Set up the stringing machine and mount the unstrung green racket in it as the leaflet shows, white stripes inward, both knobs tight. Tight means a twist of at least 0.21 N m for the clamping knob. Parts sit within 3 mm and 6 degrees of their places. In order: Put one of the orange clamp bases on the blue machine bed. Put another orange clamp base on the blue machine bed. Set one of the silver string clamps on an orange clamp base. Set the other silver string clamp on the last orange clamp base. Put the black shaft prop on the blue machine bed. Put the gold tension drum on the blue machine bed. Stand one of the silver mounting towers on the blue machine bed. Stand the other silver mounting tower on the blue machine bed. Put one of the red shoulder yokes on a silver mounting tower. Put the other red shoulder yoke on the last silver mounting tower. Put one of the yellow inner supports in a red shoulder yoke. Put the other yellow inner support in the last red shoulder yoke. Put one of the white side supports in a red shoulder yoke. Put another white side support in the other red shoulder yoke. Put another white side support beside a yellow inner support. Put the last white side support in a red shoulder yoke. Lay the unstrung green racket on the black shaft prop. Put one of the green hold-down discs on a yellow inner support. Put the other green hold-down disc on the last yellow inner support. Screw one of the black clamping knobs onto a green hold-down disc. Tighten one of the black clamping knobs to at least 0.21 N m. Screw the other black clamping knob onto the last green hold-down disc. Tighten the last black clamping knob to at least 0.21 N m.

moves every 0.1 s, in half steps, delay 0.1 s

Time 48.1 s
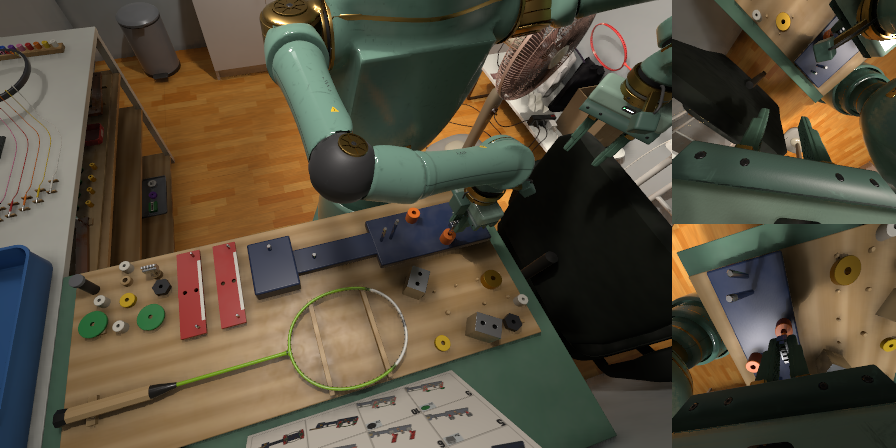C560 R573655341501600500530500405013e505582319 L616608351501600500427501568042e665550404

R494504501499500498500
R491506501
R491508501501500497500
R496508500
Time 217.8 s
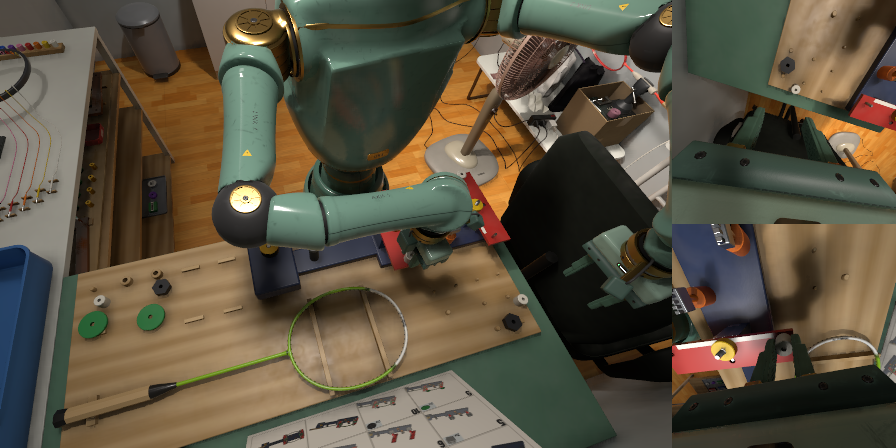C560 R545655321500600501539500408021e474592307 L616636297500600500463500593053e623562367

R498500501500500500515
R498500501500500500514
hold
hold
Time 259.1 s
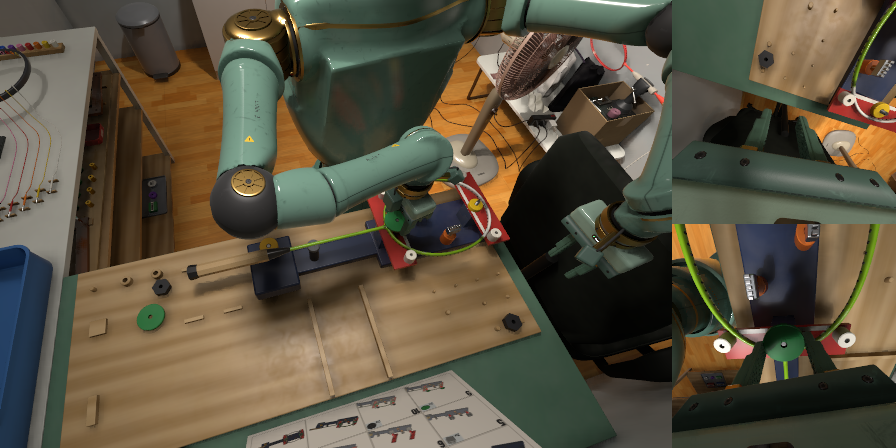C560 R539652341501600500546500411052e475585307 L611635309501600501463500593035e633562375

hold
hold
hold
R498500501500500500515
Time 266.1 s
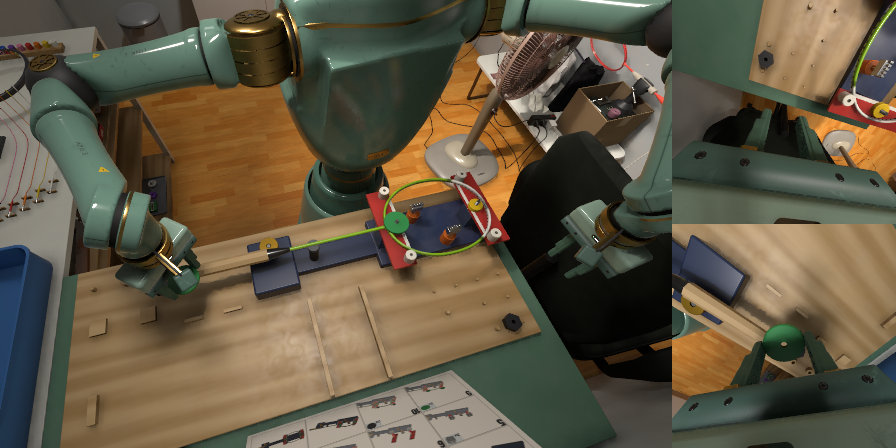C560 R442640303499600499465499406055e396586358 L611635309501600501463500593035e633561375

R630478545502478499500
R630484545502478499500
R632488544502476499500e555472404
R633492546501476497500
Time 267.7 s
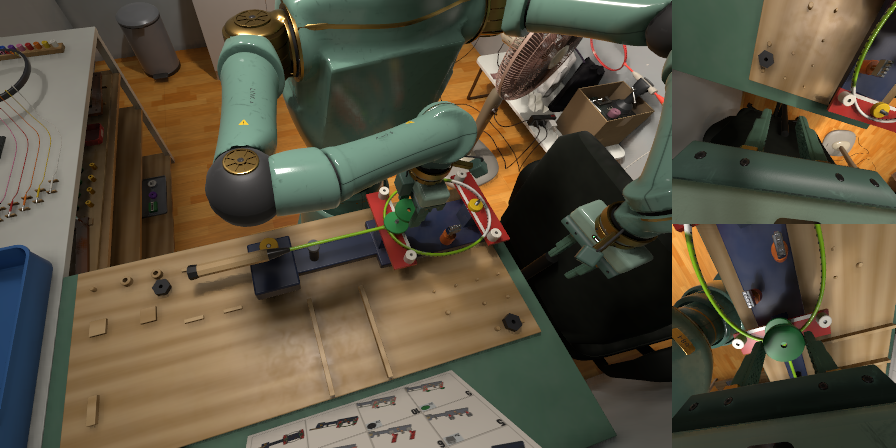C560 R548638341500600500529500404055e487576309 L611635309501600501463500593035e633561375

R631510547501480497500
R630518545501480497500
R622526543499484498500
R593536534499488498500
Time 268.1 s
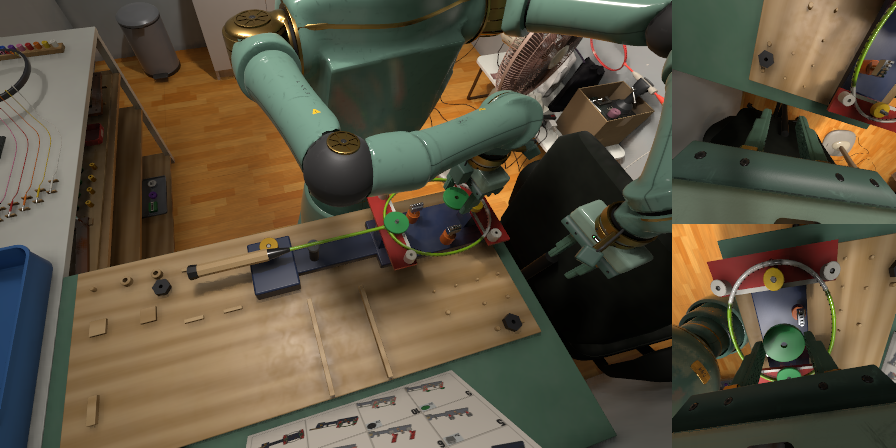C560 R575640351500600501542501409055e513578320 L611635309501600501463500593035e633561375

R562540524
R533530513
R516516507
R505506504499498498500
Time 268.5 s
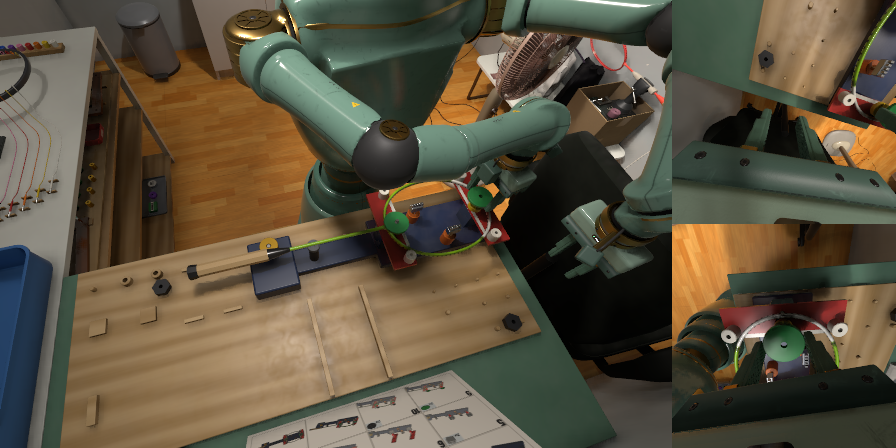C560 R586647355500600500545500411055e520582325 L611635309501600501463500593035e633561375

R501502502
hold
hold
hold
hold
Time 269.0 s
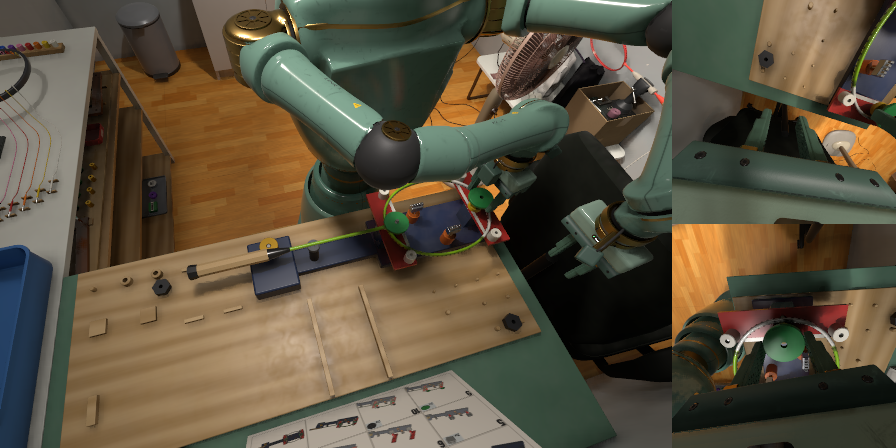C560 R587648355501600500546500411055e520582326 L611635309501600501463500593035e633561375

hold
R501502502
R500506500
R498510501
R498510501
R498510501
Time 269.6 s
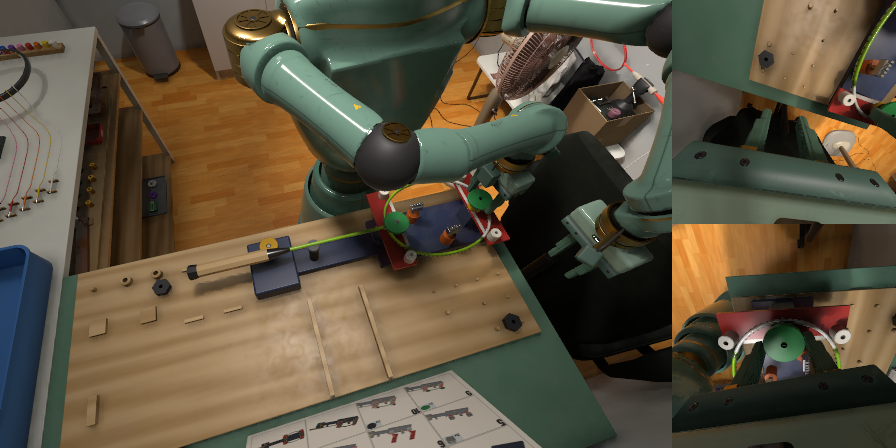C560 R587650355501600500546500411055e521583326 L611635309501600501463500593035e633562375

R500510500
R500512500
R498512501
R498512501
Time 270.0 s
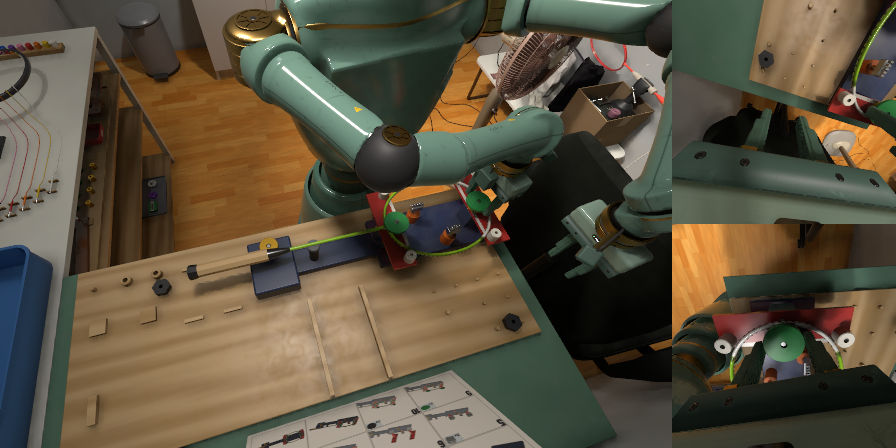C560 R587652355501600500546500411055e521585326 L611635309501600501463500593035e633562375

hold
R498502501
hold
hold
R498500501500500500514
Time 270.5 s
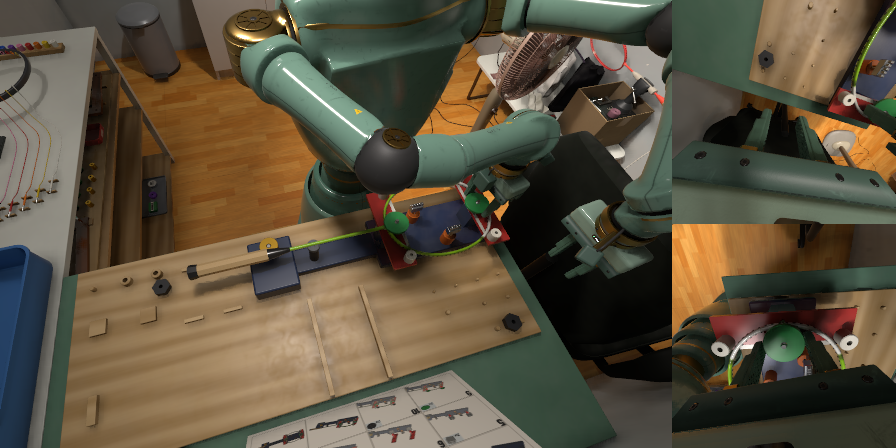C560 R587653355501600500546500411055e521586326 L611635309501600501463500593035e633561375

R498500501500500500513
hold
R500498500
R498490501 L498500497
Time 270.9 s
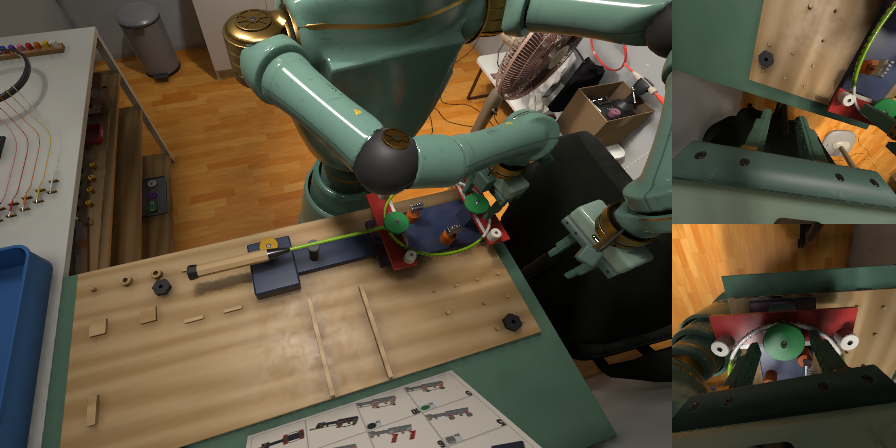C560 R587653355501600500546500411068e521586326 L611635309501600501463500593035e633562375

R495470499 L490502483500498500500
R477452492500502500500 L482510464500492500514
R441446478500504500500 L473530444500486500500e455538454
R407452466500508500500e415474445 L468552436499480498500e446558446
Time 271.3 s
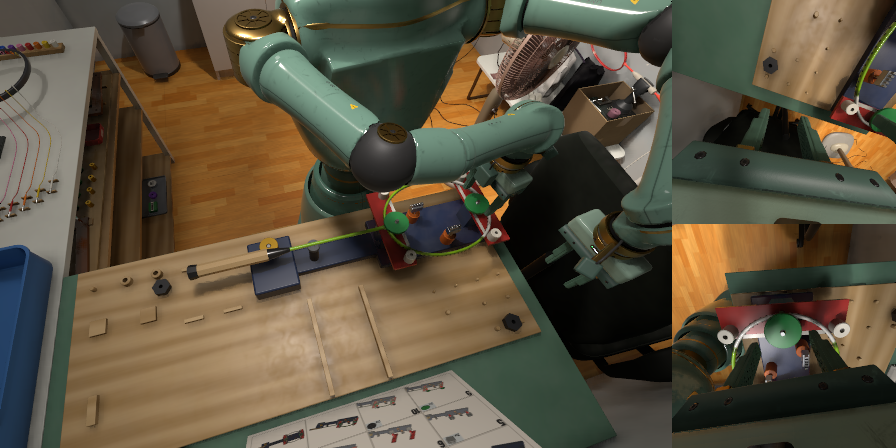C560 R581645353501600500545499411068e515580322 L608638302501600501458499591049e627565369

R387464456500510500500e397484441 L469574442499478498500
R379476454501512502500 L477588456497476499500
R378482452501512502500 L487596469496476500500
R376484453501514502500 L492596482498476501500
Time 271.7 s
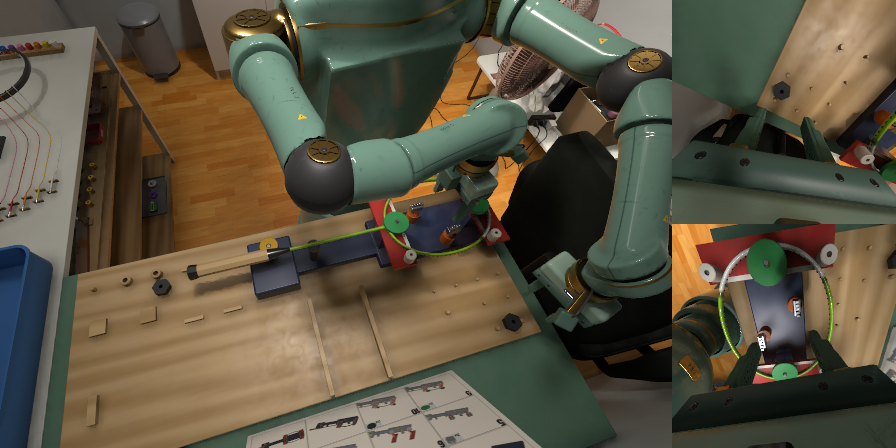C560 R557639343502600500538499407068e492577310 L603656292501600501444500583049e616580360

R375488454502514503500 L495584491498482501500
R373490455502514503500 L497564495497488499500
R372490458501514502500 L499538498
R371488461501516502500 L500518500
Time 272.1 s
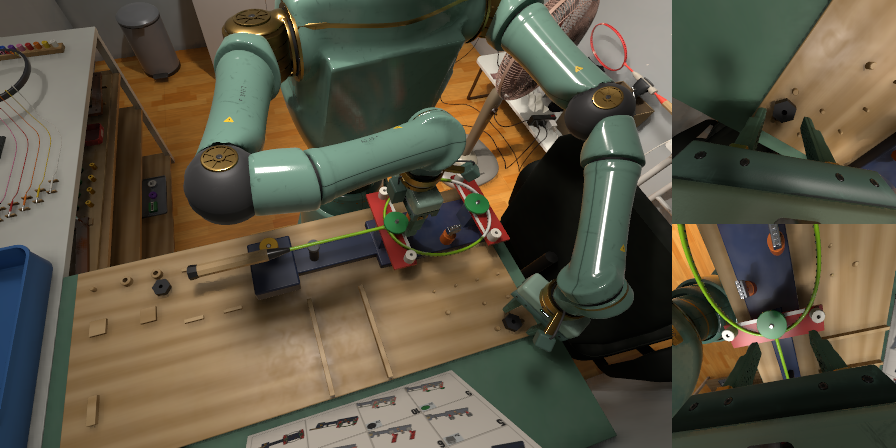C560 R532637333502600500528499404068e463575307 L603670291501600501436500577049e612590358

R371488464499516503500
R372488465499514503500 L498500501500498500500
R372488465501514502500
R371490468501516502500
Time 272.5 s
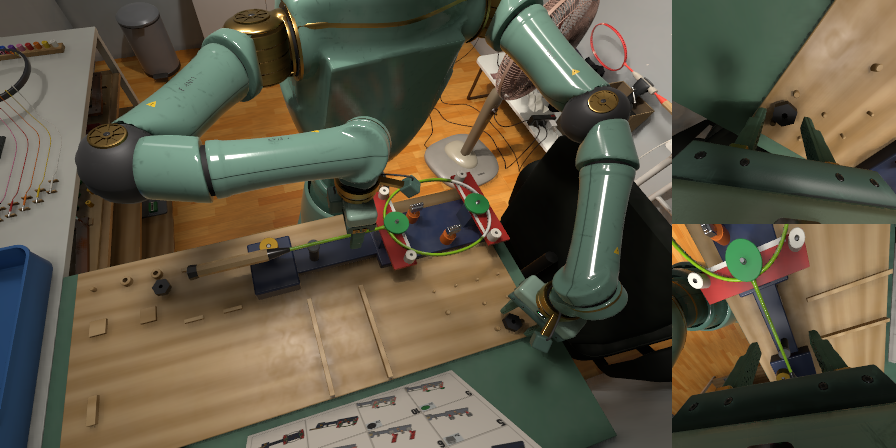C560 R506634325502600500518499402068e432574316 L603671291501600501435500576049e611591358

R370490471502516503500
R369490474502516503500
R369488476501514502500
R367490477501514502500
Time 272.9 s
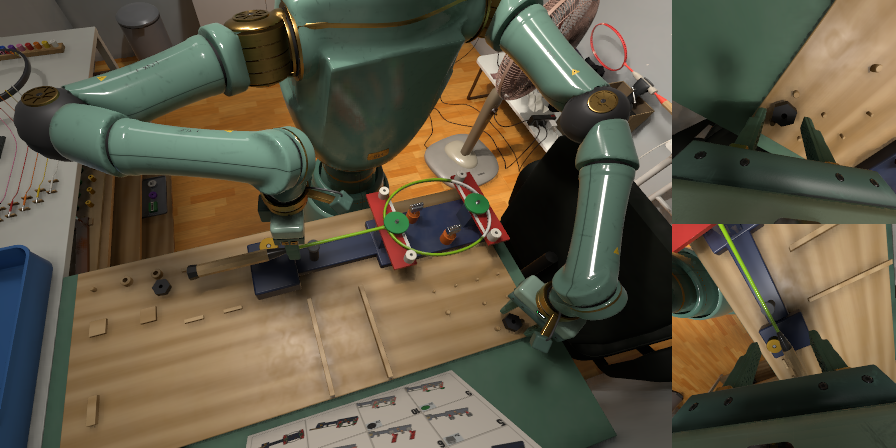C560 R479632318501600500507500400068e408578336 L603671291501600501435500576049e611591358

R368490479501514502500
R369490481499514503500
R368490483499514503500
R366492484501514502500e471532590
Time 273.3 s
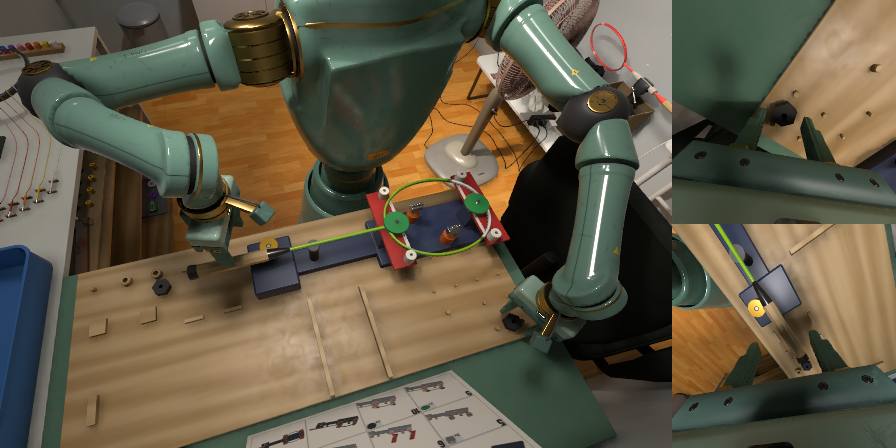C560 R452630313502600500497500400068e395586359 L603671291501600501435500576049e611591358

R365494485501514502500e479526579
R366498487499514503500e485516566
R367504486499512503500e491508556
R377514487501510502500e496502541
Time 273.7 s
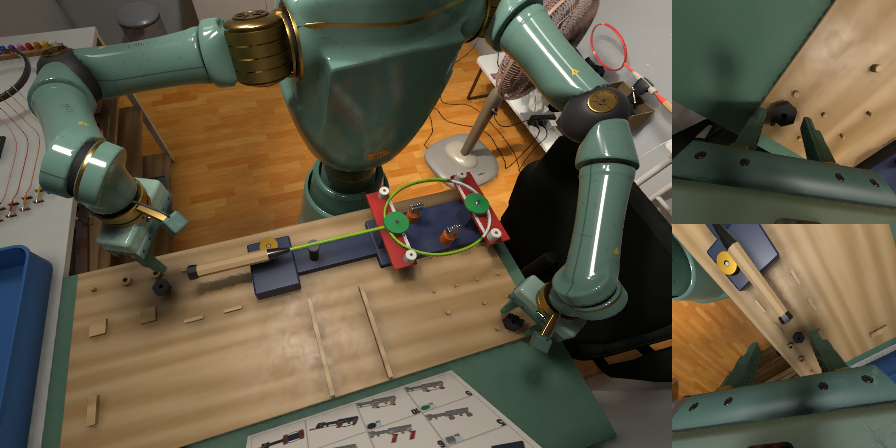C560 R425629310502600499487500401068e392590373 L603670291501600501435500576049e611591358

R407528491502506503500e496502525
R440534493500504504500
R467524496
R484512500
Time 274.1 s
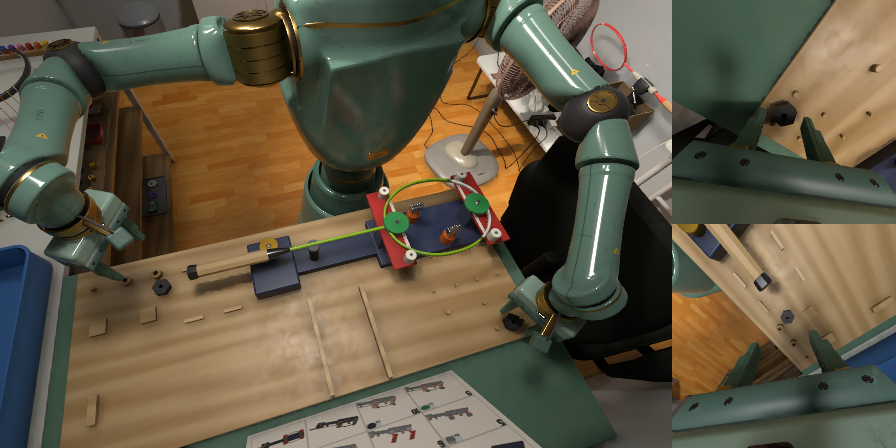C560 R412635308501600500484500401068e391591377 L603671291501600501435500576049e611591358

hold
R498500501
hold
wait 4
L500516500
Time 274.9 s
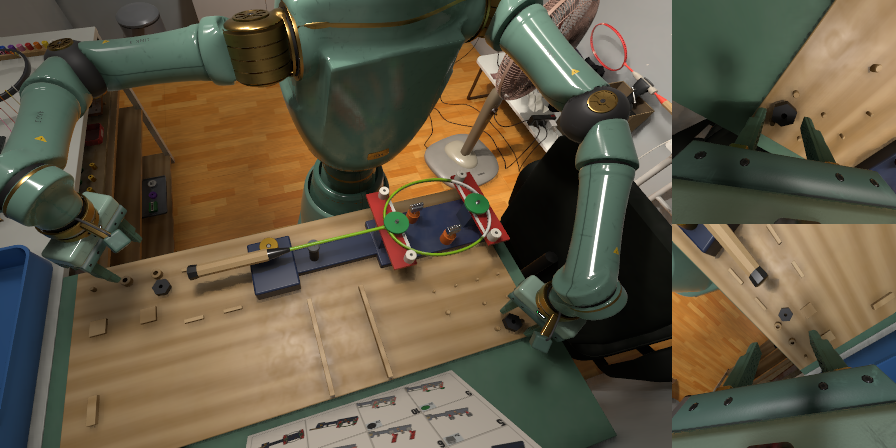C560 R411635308500600500484500401068e391591377 L603671291501600501435500576049e611591358

L500530500498502501500
R500500500 L500532500
L500522500
L500512500
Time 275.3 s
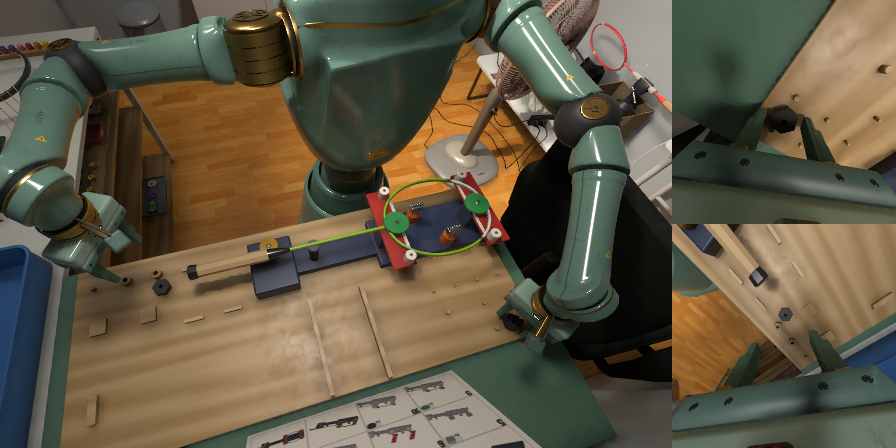C560 R411635307500600500484500401068e391591377 L603676291500600500436500577049e610595358

hold
hold
L501500502500500500460
L501500502500500500460
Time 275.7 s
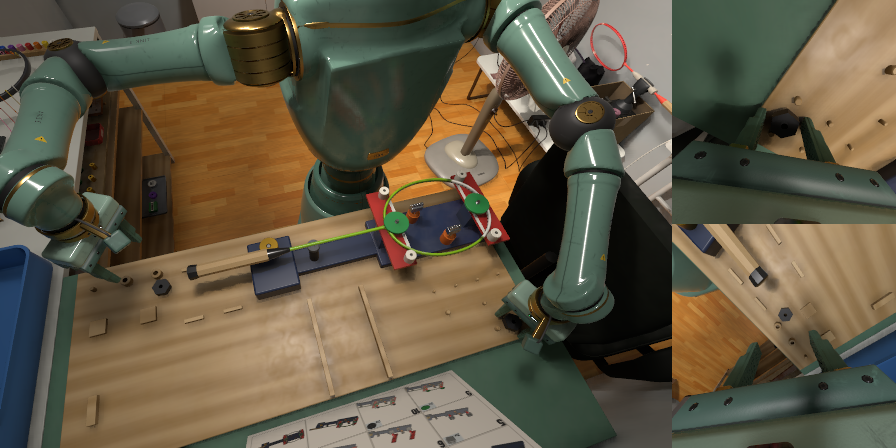C560 R411635307500600500484500401068e391591377 L603677291501600500436500577047e609595358

L500500500500500500468
hold
hold
hold
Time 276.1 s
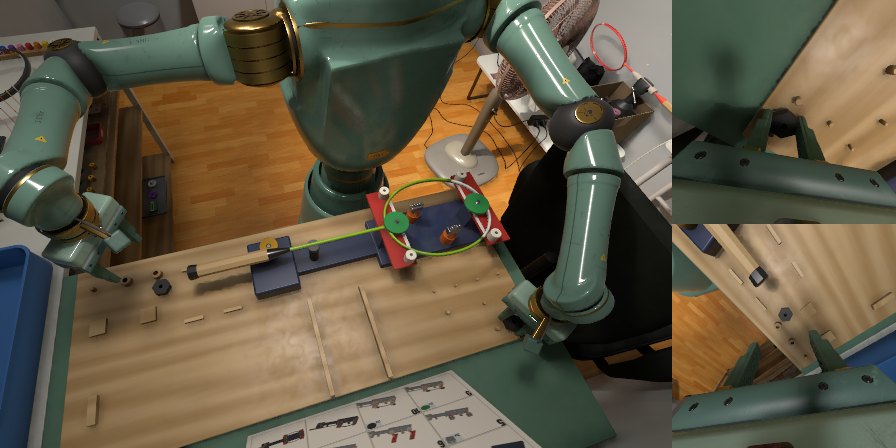C560 R411635307500600500484500401068e391591377 L603677291501600500436500577032e609596358

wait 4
L499480503500498500500
L500458507500492500500e522456501
L496432530500474500500e548426512
L490422554502456499500e565416529
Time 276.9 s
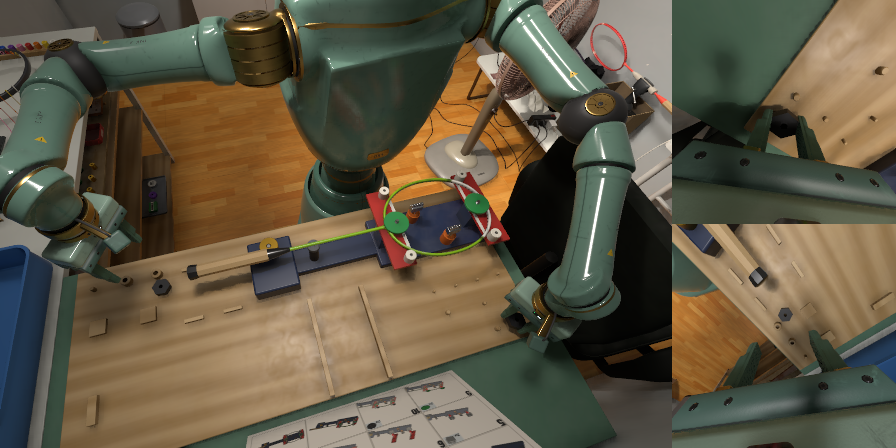C560 R411635307500600500484500401068e391591377 L602670293501600500430501571032e614587359

L484422576500440500500e571416540
L480434590501432502500e557410543
L480446597503428501500e549422546
L479452600503428501500e543436547
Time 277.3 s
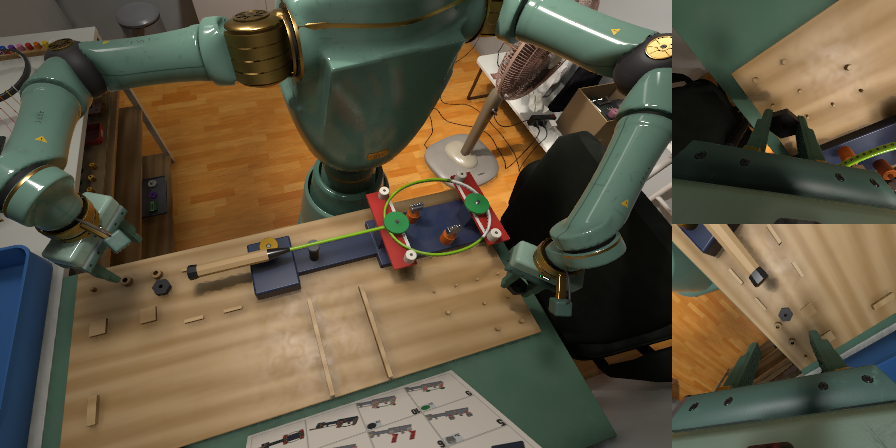C560 R411635307500600500484500401068e391591377 L598656310501600499406502533032e627569368

L479458600503426501500e542450549
L479460600501426502500e533450546
L477464601501426502500e524446546
L475468602503428501500e522460543
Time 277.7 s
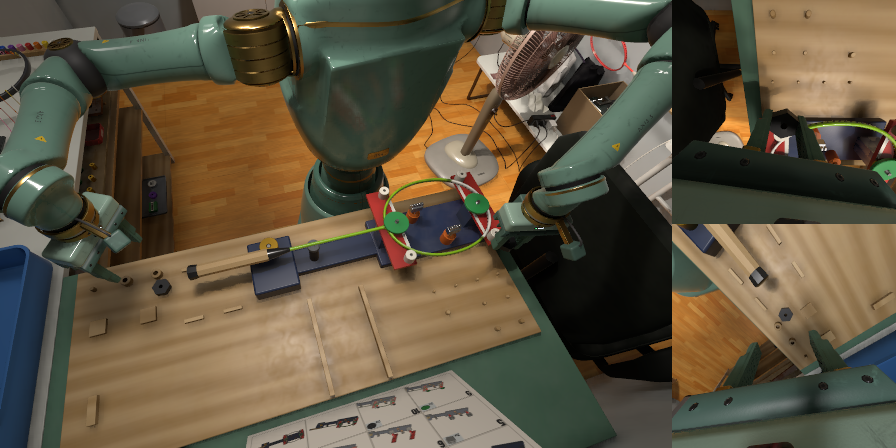C560 R411635307500600500484500401068e391591377 L593648330501600499402501481032e634558378

L476472604503430501500e520462544
L476484604503434501500e525482539
L482500582501452502500
L488518555501472502500
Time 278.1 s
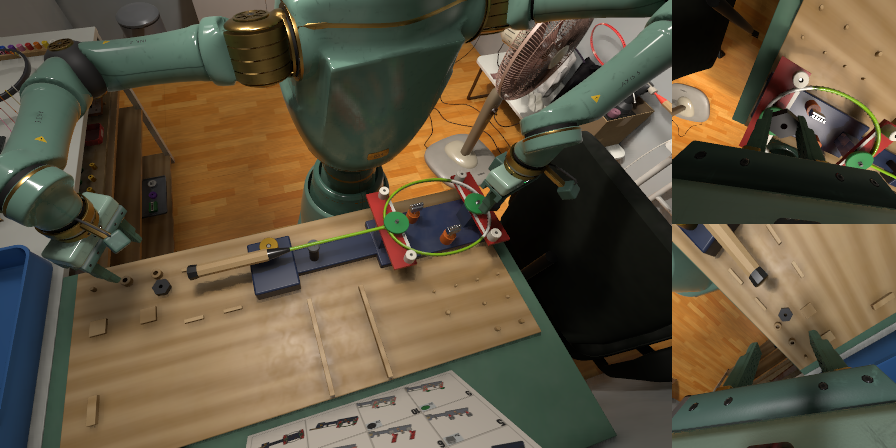C560 R411635308500600500484500401068e391591377 L588644349501600499419500441032e639553386

L494520529502486499500
L496510514502494499500
L499502505
L499500503
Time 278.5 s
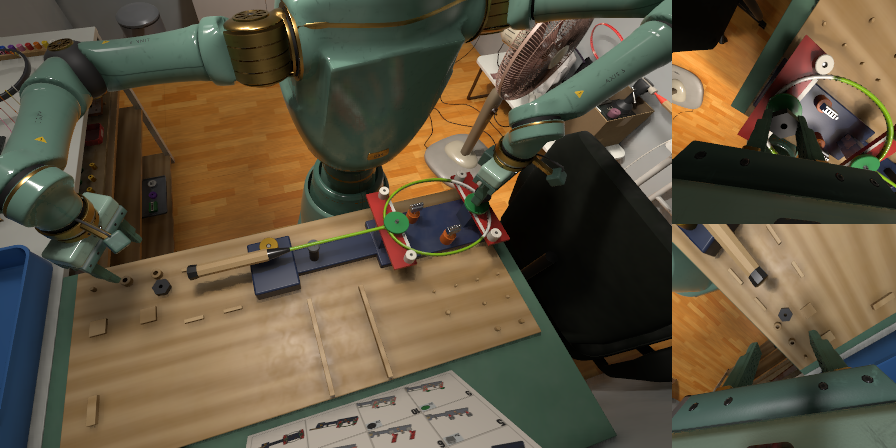C560 R411635307500600500484500401068e391591377 L587647353501600500423501436032e639554385

hold
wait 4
L500502500
L499504498501500502500
L499508498
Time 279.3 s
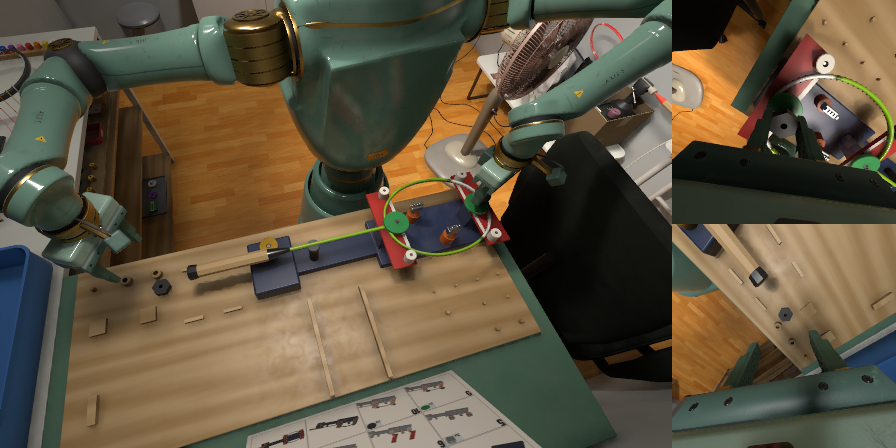C560 R411635307500600500484500401068e391591377 L587647353500600500423501436032e639554385

L500510500499500503500
L501512502
L501512502
L500510500e505516497
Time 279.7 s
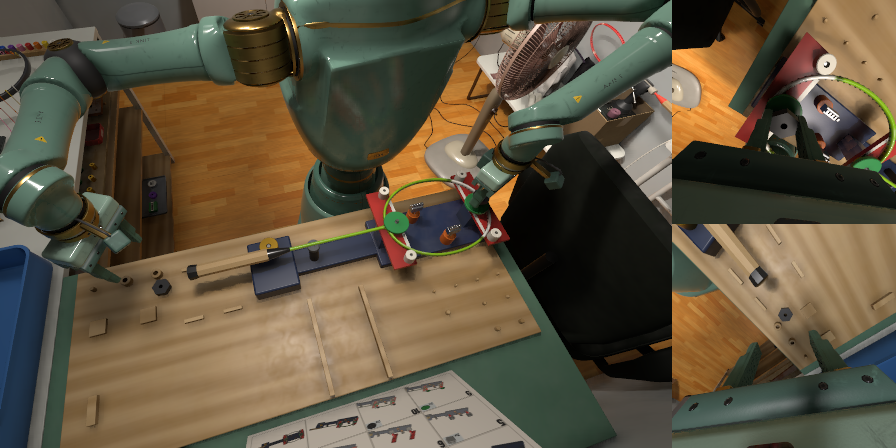C560 R411635307500600500484500401068e391591377 L587649353499600500423499436032e639556385

L500500500e500500500
hold
hold
hold
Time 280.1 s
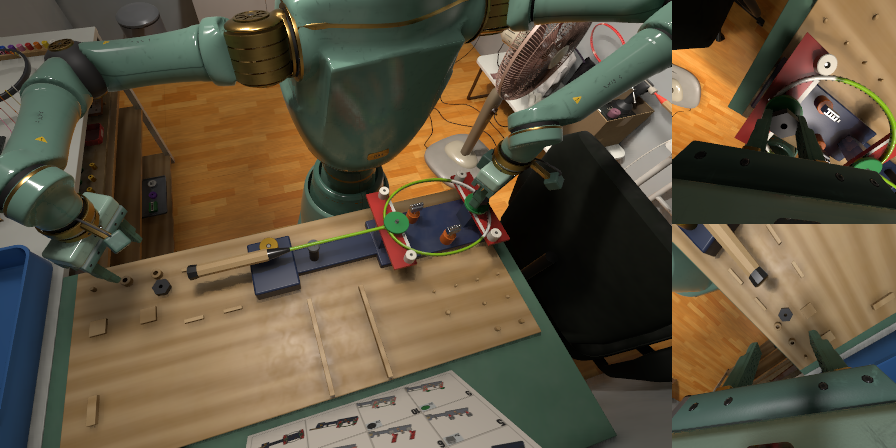C560 R411635307500600500484500401068e391591377 L587649353499600500423499436032e639556385

hold
hold
L498500501500512500500
L498500501500552500500
L498500501500588500500
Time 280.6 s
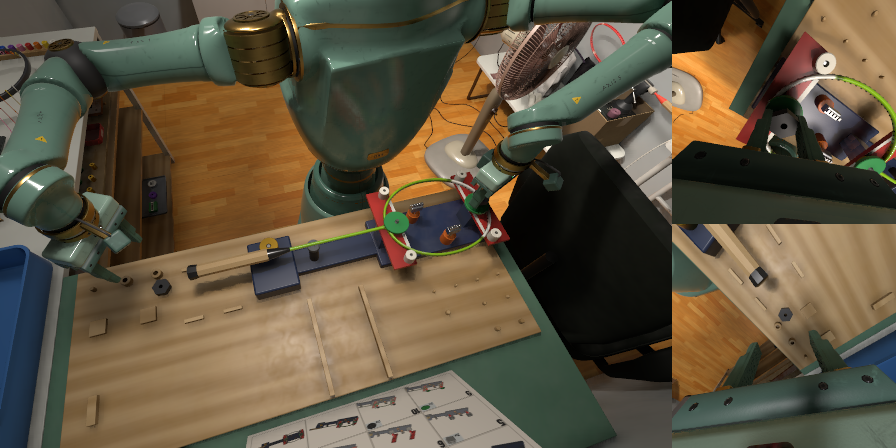C560 R411635307500600500484500401068e391591377 L587649353500600500415500448032e640557385

L498502501499606503500
L500502500499608503500
L500502500498608501500
L500504500498608501500
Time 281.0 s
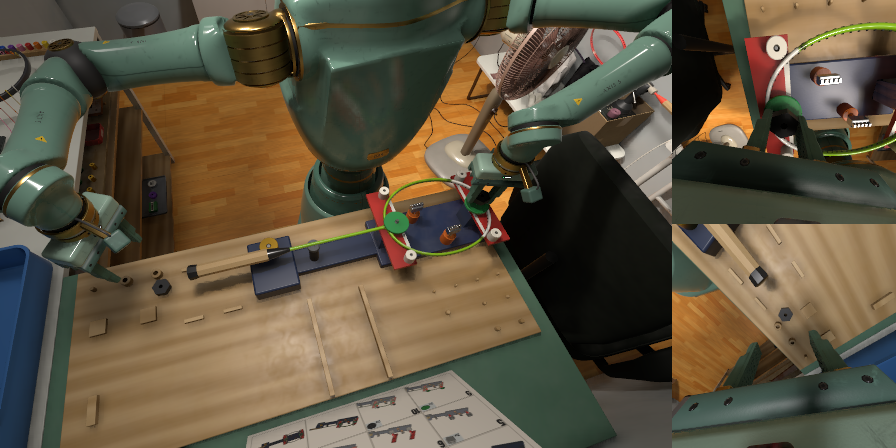C560 R411635308500600500484500401068e391591377 L587649353499600500402499521032e643563386

L500502500500608500500
L500502500500608500500
L500502500498608501500
L500502500498608501500
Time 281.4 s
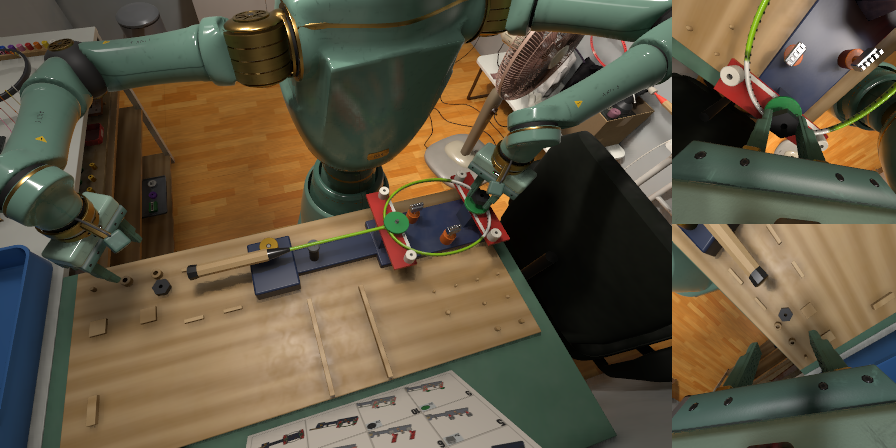C560 R411635307500600500484500401068e391591377 L587649353499600500445499584032e645568387

L500502500498610501500
L500502500498610501500
L500502500498608501500
L500502500498606501500
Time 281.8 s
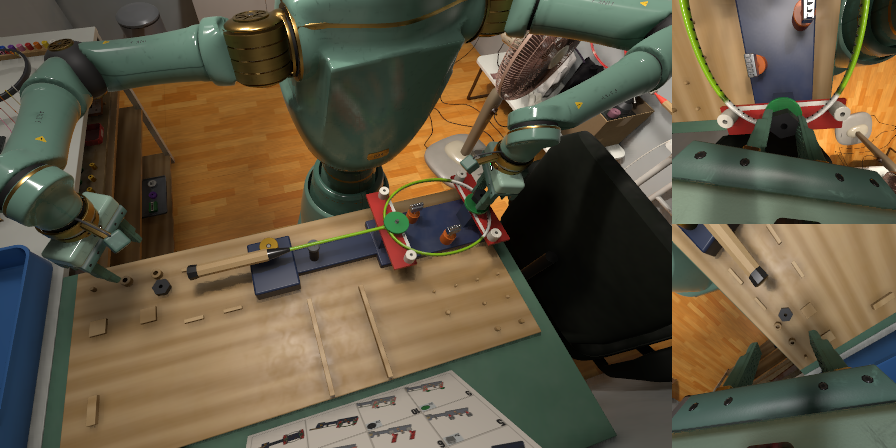C560 R411635308500600500484500401068e391591377 L587649353499600500520500598032e647573387

L502502499498608501500
L502502499500608500500
L500502500500608500500
L500502500498608501500
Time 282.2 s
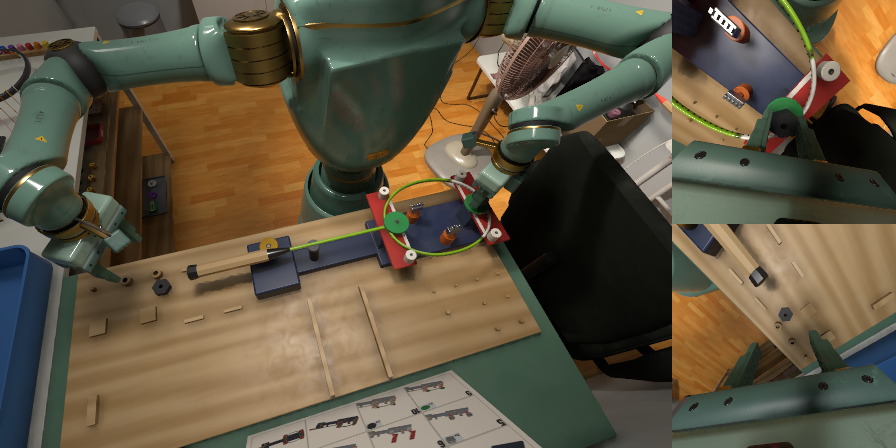C560 R411635308500600500484500401068e391591377 L587649353500600501583500556032e647578388

L500502500498608501500
L500502500498606501500
L500500500498608501500
L500500500499608503500
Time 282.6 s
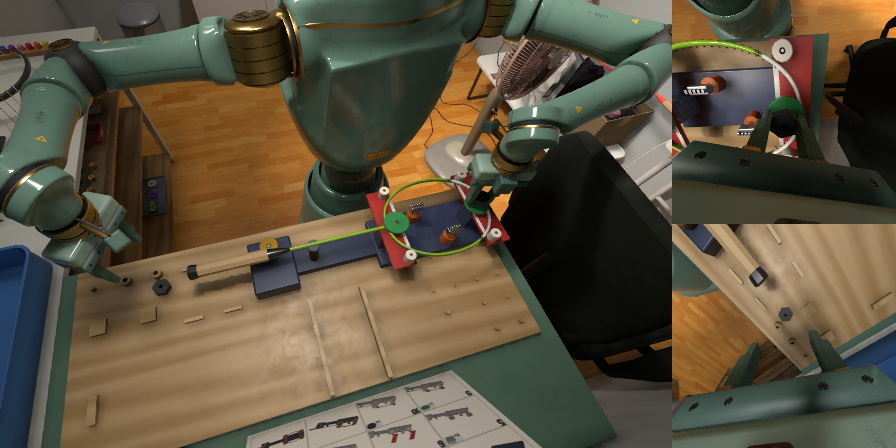C560 R411635307500600500484500401068e391591377 L587649353500600500598500481032e648583389

L500502500499608503500
L500502500498606501500
L500502500498608501500
L500502500498596501500
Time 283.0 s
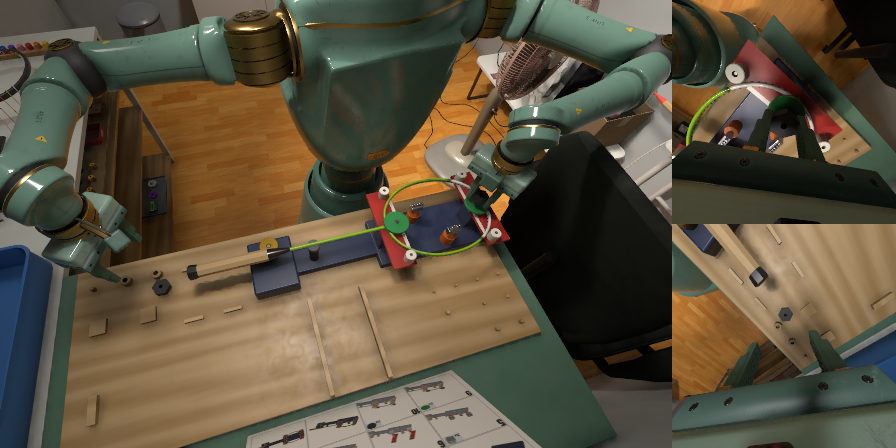C560 R411635308500600500484500401068e391591377 L587649353499600500557501418032e648588390

L500502500500556500500
hold
hold
L500498500
